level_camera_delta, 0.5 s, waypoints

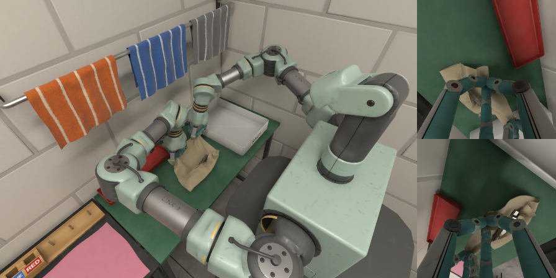R -85 696 699, -23 97 -4, 78 16 -61, 0, tips 0 -7 142, 8 2 143, -8 4 142. L -158 697 585, -13 99 9, -83 -16 54, 1, tips 0 8 143, 8 -4 143, -7 -5 143. Base. Camera 1625, -2 72 70, 100 3 0

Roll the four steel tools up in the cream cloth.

R539484469499500497527t500522485i469486472m529484474 L539484470499501496526t500478484i471516474m529517473 B500500500
